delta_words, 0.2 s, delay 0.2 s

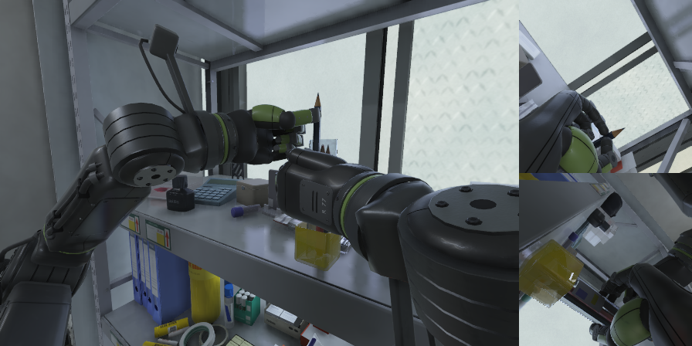R 87 57 320, 39 -9 92, -92 0 39, 32, tips 15 23 124, 24 69 125, 6 70 125, -10 43 56, -22 42 51. L 86 -34 322, 99 -12 -5, -5 0 -100, 0, tips 18 -35 106, 19 -53 108, 7 -44 65, -10 -42 58, -22 -41 53. Camera 1495, 0 14 99, 100 0 0

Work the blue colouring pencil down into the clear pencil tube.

R right 0 close 15t500511498i499495499m500495498r500500500l500500500 L left 1 down 10 tipnear 1 cw 1t500497499i500504498m500500500r500500500l501500501
